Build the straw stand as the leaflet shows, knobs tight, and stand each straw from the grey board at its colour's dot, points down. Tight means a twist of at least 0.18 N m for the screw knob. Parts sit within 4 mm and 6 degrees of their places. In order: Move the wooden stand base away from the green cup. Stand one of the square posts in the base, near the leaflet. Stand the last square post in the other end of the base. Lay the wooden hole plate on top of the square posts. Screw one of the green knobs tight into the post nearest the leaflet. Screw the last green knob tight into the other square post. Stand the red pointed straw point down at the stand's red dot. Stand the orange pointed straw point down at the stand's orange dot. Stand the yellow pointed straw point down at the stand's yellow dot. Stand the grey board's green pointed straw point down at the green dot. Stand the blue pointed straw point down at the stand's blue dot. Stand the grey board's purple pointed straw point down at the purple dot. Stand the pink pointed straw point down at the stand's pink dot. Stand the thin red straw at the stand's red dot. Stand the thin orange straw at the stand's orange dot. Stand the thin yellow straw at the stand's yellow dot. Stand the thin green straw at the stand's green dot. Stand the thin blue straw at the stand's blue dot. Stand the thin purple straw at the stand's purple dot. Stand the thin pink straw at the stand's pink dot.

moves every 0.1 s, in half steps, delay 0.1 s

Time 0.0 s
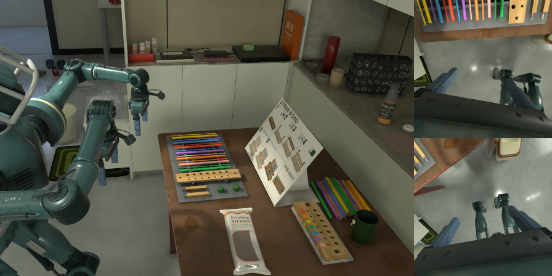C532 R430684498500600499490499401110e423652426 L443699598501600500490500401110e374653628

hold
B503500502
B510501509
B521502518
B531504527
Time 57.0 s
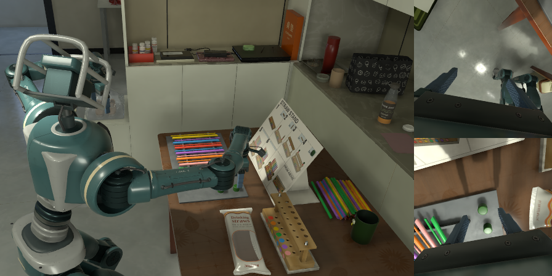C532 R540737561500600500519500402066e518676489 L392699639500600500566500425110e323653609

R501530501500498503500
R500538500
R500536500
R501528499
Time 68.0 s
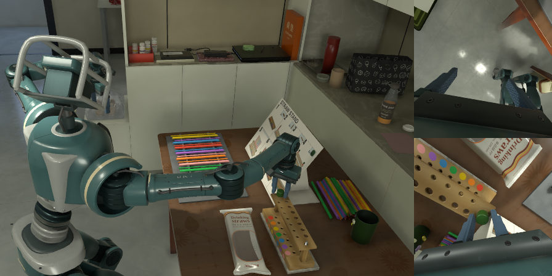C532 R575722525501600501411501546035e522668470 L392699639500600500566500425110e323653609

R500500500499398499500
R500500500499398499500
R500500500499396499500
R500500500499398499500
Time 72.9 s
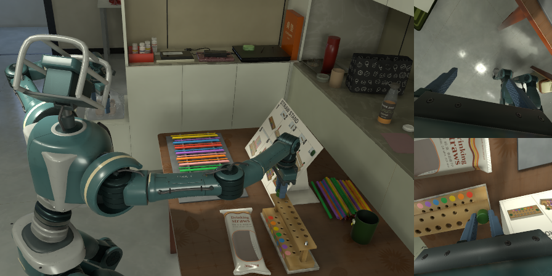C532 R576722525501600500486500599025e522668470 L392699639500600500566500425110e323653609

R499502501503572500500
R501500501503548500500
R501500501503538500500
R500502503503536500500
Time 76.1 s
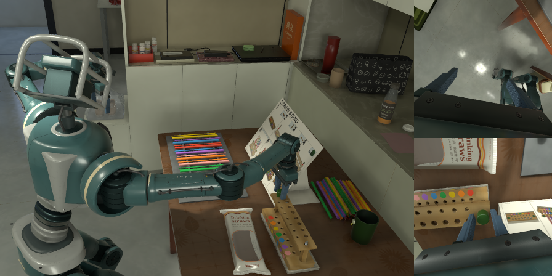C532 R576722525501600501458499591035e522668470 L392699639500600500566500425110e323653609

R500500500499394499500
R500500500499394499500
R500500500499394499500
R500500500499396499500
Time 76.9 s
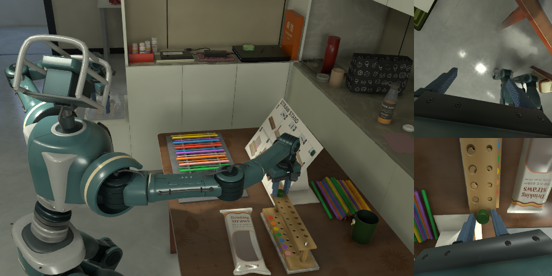C532 R576722525502600502411502454035e522669470 L392699639500600500566500425110e323653609

R500500500497394497500
R500500500497394497500
R500500500497394500500
R500500500497394500500
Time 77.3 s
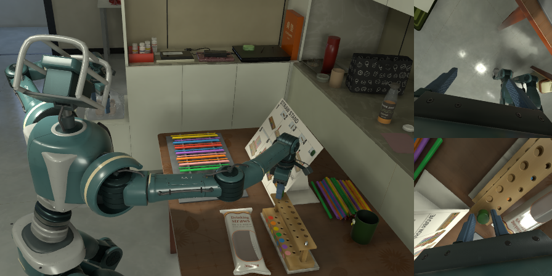C532 R576722525502600501472502404035e522669469 L392699639500600500566500425110e323653609

R500500500499398499500
R500500500499422499500
R500500500500450500500
R500500500500476500500
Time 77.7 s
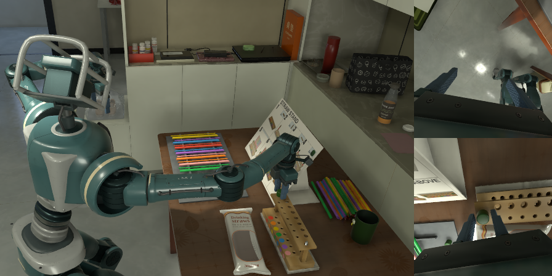C532 R576722525502600501537500407035e522669470 L392699639500600500566500425110e323653609

hold
R500500500
R500500500500500500500
hold
R500500500500502500484
R500500500500514500500e502492504
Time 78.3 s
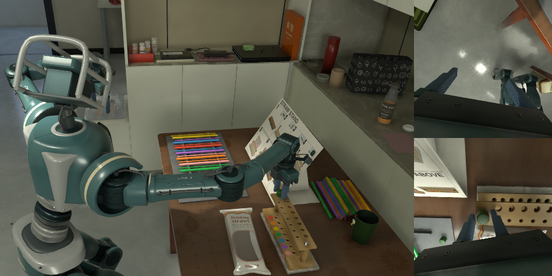C532 R576722525502600501543500410035e522669470 L392699639500600500566500425110e323653609

R500500500500530500500
R500500500501562501500
R500500500501590501500
R500500500501602501493
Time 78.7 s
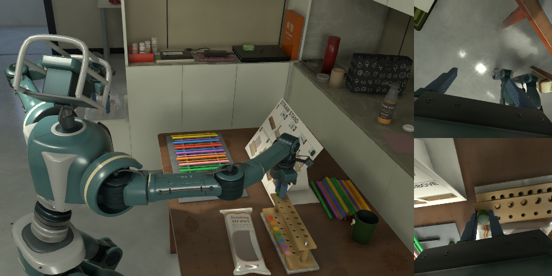C532 R576722525501600501509501400025e522668470 L392699639500600500566500425110e323653609

R499500501501604501504
R499500501501602501500
R499500501503604500500
R499500501503604500500
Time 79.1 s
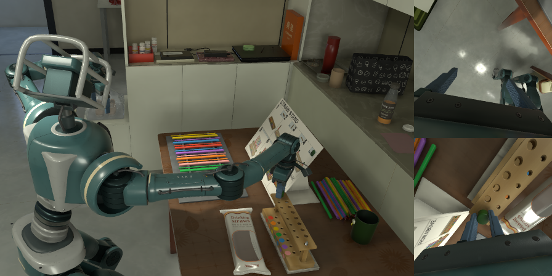C532 R576722525502600500444501417025e522669470 L392699639500600500566500425110e323653609

R501500501504598501500
R501500501504574501500
R501500501503550500500
R500500500501536499500
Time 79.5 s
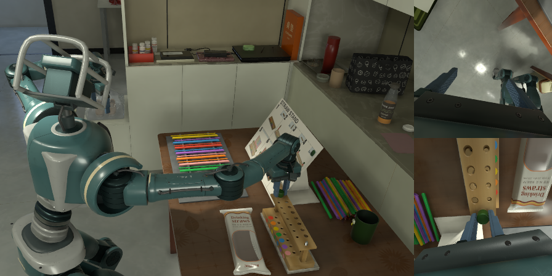C532 R576722525501600501404501472025e522669470 L392699639500600500566500425110e323653609

R501500501501534499500
R501500501503534500500
R501500501501538501500
R500500500500562500500
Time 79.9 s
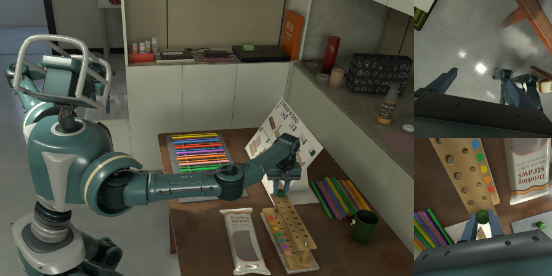C532 R576722525501600501400501499025e522669470 L392699639500600500566500425110e323653609

R500500500501590499500
R500500500503602500500
R500500500503602500500e500492497
R501500501501604501500
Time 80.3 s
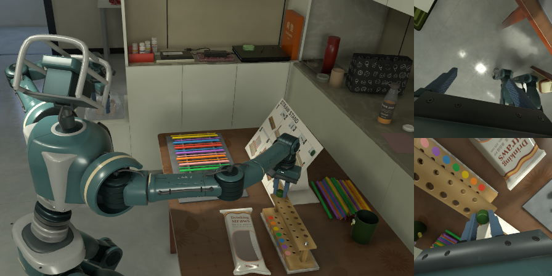C532 R576722525501600501423501564025e522668470 L392699639500600500566500425110e323653609

R501500501501600501500
R499500501503574500500
R499500501503548500500
R501500501503536500500
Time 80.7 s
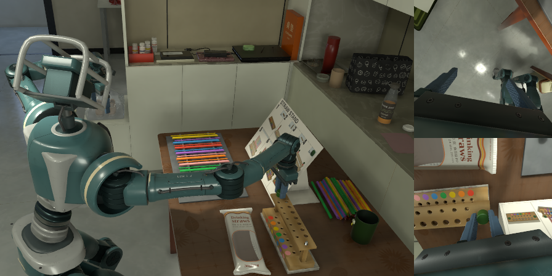C532 R576722525502600501476500597025e522668470 L392699639500600500566500425110e323653609

R501500501501534501500
R499500501501534501500
R499500501501534499500
R499500501501534499500
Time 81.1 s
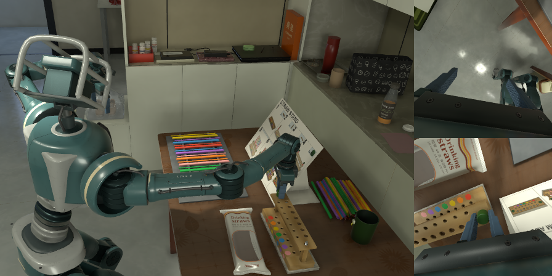C532 R576722525501600500499500600025e522668470 L392699639500600500566500425110e323653609

R501500501503534500500
R501500501501534501500
R500500503501534501500
R499500501503534500500
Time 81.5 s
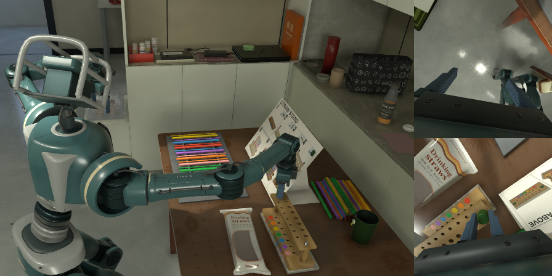C532 R576722525501600500525499597025e522668470 L392699639500600500566500425110e323653609

R500500500503538500500
R501500501503562500500
R500500503503584500500
R500500503503572500500
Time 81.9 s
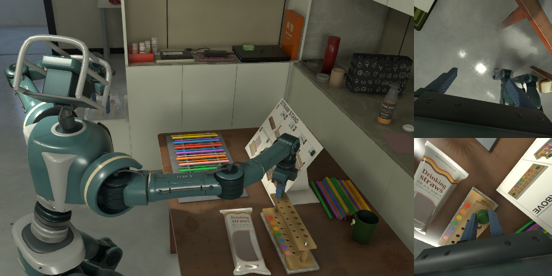C532 R576722525501600500564499577025e522668470 L392699639500600500566500425110e323653609

R501500501503548500500
R501500501503536500500
R501500501503534500500
R501500501501534499500
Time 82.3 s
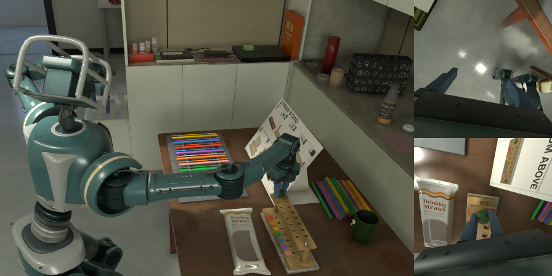C532 R576722525501600500588499548025e522668470 L392699639500600500566500425110e323653609

R501500501501534499500
R501500501501536499500
R501500501501536499500
R501500501501522499500
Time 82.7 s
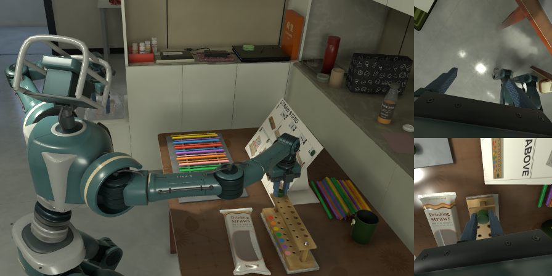C532 R576722525501600500597499523025e522668470 L392699639500600500566500425110e323653609

hold
hold
R501500501501486499515
R501500501501468499510
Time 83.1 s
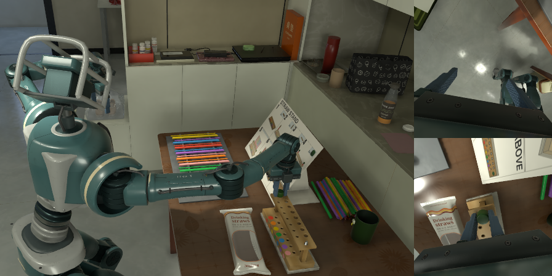C532 R576722525501600500599499516025e522668470 L392699639500600500566500425110e323653609

R500500500501438499500
R500500500499412499500
R500500500499400499500
R500500500499398499500
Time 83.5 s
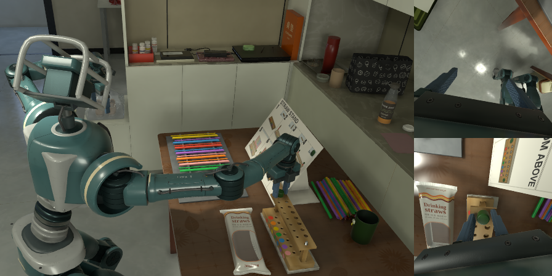C532 R576722525502600501582498557035e522668470 L392699639500600500566500425110e323653609

R501500499499398499500
R500500500499398499500
R500500500499398499500
R500500500499398499500
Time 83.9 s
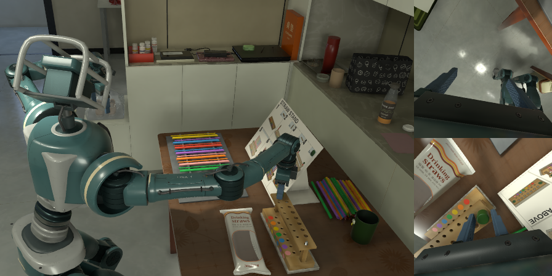C532 R576722525502600501509499600035e522669470 L392699639500600500566500425110e323653609

R500502500499400499500
R500502500499398499500
R500500500499396499500
R500498500499398499500e499490499
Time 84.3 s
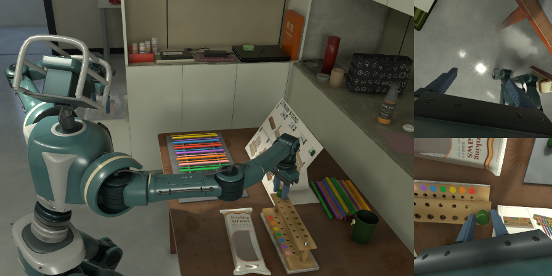C532 R576723525502600501444500583035e522669470 L392699639500600500566500425110e323653609

R500500500499398499500
R500500500499398499500
R500500500499398499500
R500500500499398499500
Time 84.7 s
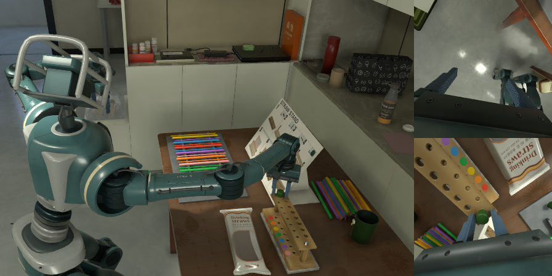C532 R576722525502600501402501520035e522668470 L392699639500600500566500425110e323653609

R500500500499396499500
R500500500499396499500
R500500500499398499500
R500500500497398500500
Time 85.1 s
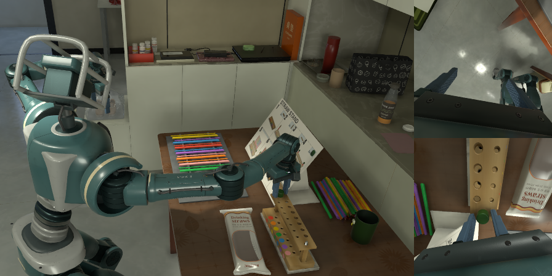C532 R576722525502600502416502445035e522668470 L392699639500600500566500425110e323653609

R500500500497396500500
R500500500499398499500
R500500500499398499500
R500500500499402499500
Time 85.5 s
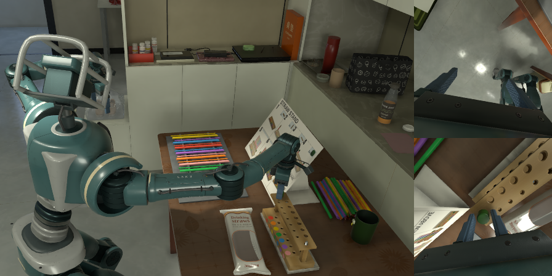C532 R576722525501600501478502402035e522669470 L392699639500600500566500425110e323653609

R500500500499424499500
R500500500499450499500
R500500500500474500500
hold
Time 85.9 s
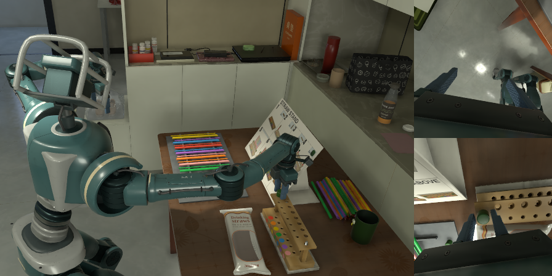C532 R576722525502600501537500407035e522669470 L392699639500600500566500425110e323653609

hold
R500500500500514500484
R500500500500532500500
R500500500500562500500
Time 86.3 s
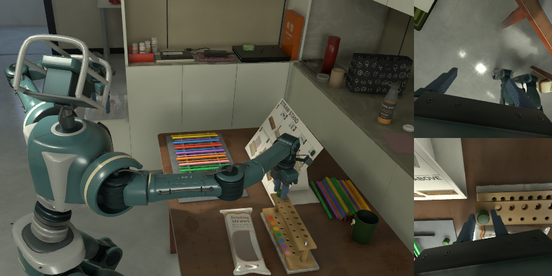C532 R576722525501600501535501406032e522669470 L392699639500600500566500425110e323653609

R500500500501590501500
R500500500501600501500
R500500500501602501493
R499500501501604501504
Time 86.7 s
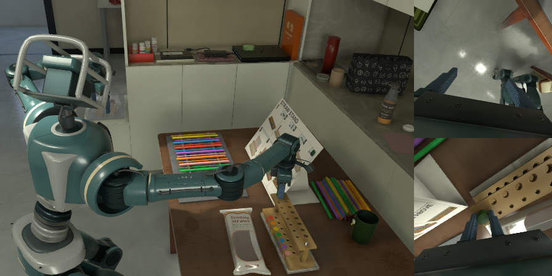C532 R576722525502600501476501403025e522669470 L392699639500600500566500425110e323653609

R499500501503604500500
R499500501503604500500
R500500500504604501500e501496499
R500500500504604501500
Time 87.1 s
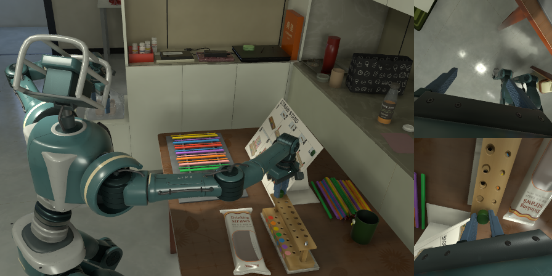C532 R576722525502600500414502449025e522669470 L392699639500600500566500425110e323653609

R500500500503602500500
R501500501503604500500
R501500501501604501500
R500500500501604501500
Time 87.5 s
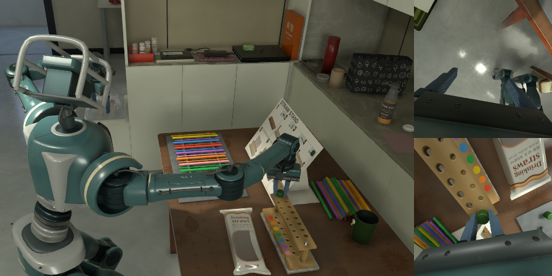C532 R576722525502600501403501524025e522669470 L392699639500600500566500425110e323653609

R500500500503598500500
R500500500503574500500
R500500500501548501500
R499500501501538501500
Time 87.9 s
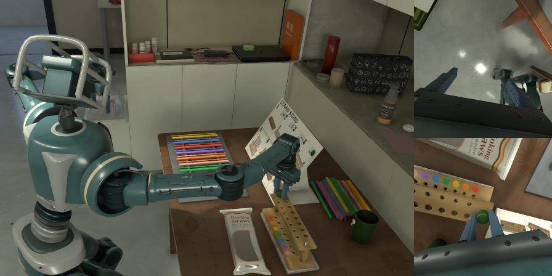C532 R576722525502600501441500581025e522669470 L392699639500600500566500425110e323653609

R499500501500534500500
R499500501500534500500
R500500500503538500500
R500500500503562500500
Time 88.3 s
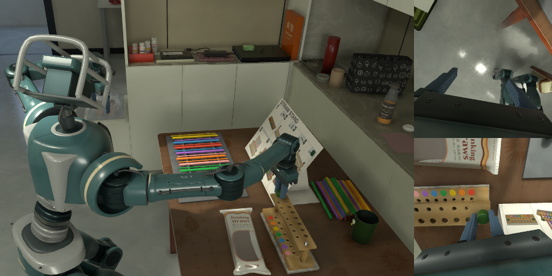C532 R576723525502600500469500595025e522669470 L392699639500600500566500425110e323653609

R501500501503584503500e497494500
R500500503501572501500
R500500503503550500500
R499500501503536500500
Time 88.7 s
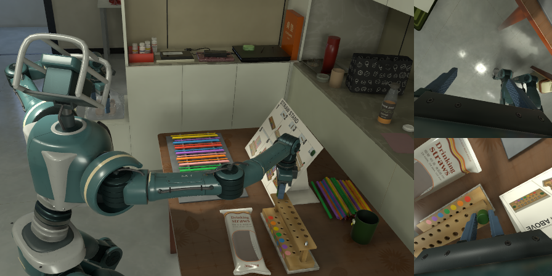C532 R576723525501600500519500598025e522668470 L392699639500600500566500425110e323652609

R500500500503534500500
R500500503503534500500
R501500501501538501500
R500500503501562501500
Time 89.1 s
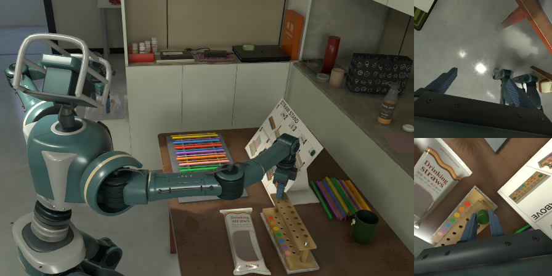C532 R576723525501600501545499589025e522668470 L392699639500600500566500425110e323652609

R499500501503590500500
R499500501503602500500
R501500501503598500500
R501500501503576500500
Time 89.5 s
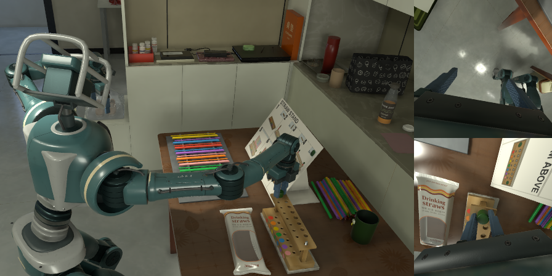C532 R576723525501600500586499551025e522668470 L392699639500600500566500425110e323652609

R501500501503550500500
R500500500501526499500
hold
hold
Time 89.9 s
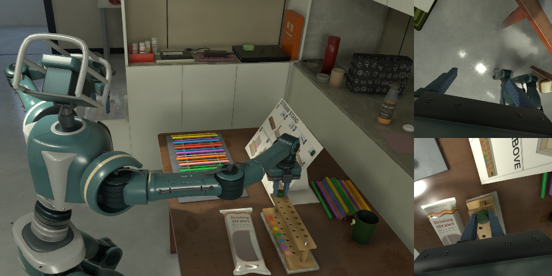C532 R576723525501600501599498512025e522668470 L392699639500600500566500425110e323652609

hold
R503500500500486500514
R503500500500468500510
R500500500500438500500
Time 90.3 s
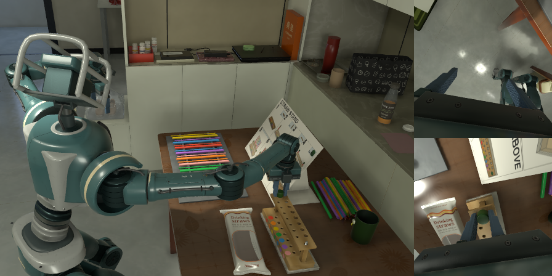C532 R576723525502600501598498519034e522668470 L392699639500600500566500425110e323652609

R500500500499412499500
R500500500499402499500
R500500500499398499500
R500500500499398499500
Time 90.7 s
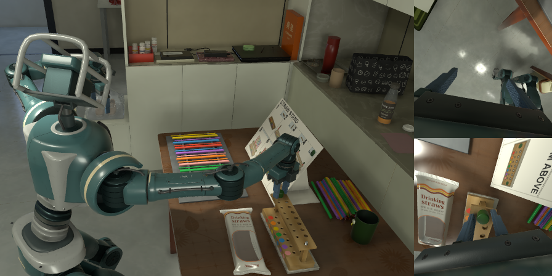C532 R576723525502600501566498575035e522669470 L392699639500600500566500425110e323652609

R500500500499398499500
R500500500499398499500
R500500500499398499500
R500500500499398499500
